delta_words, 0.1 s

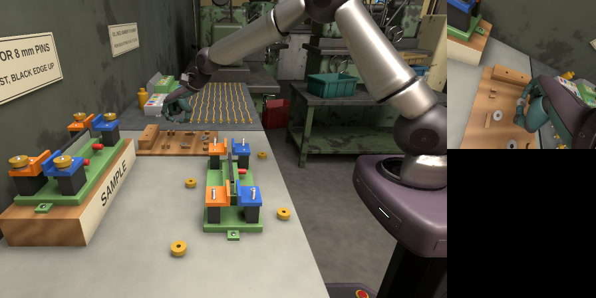R -152 332 870, 1 100 0, -93 1 38, 8, tips 18 30 107, 18 62 108, 6 44 65, -10 41 59, -22 40 53. Base. Camera 408, 0 44 90, 100 -1 0

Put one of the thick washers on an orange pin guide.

R right 36 up 19 near 45 ccw 24 close 8t500502498i500495498m500501500r499501499l500501499 B500500500
